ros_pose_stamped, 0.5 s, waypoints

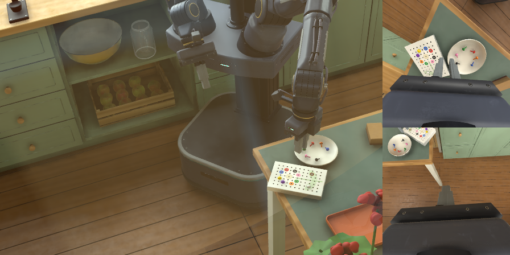R 466 173 926, 37 48 -79, 80 -61 0, 0. L 513 509 856, 3 -4 -100, -98 20 -4, 14. Camera 1577 965 2032, -57 -45 -68, -54 84 -10
right_pose: {position: {x: 0.4663, y: 0.1729, z: 0.9255}, orientation: {x: -0.848, y: -0.421, z: -0.290, w: 0.141}}
right_gripper: {position: 0.0000}
left_pose: {position: {x: 0.5135, y: 0.5094, z: 0.8557}, orientation: {x: 0.632, y: -0.775, z: 0.028, w: 0.001}}
left_gripper: {position: 0.0143}

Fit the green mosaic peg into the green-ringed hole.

right_pose: {position: {x: 0.4644, y: 0.1666, z: 0.9266}, orientation: {x: -0.853, y: -0.418, z: -0.281, w: 0.137}}
left_pose: {position: {x: 0.4777, y: 0.5052, z: 0.8383}, orientation: {x: 0.331, y: -0.941, z: 0.017, w: 0.069}}
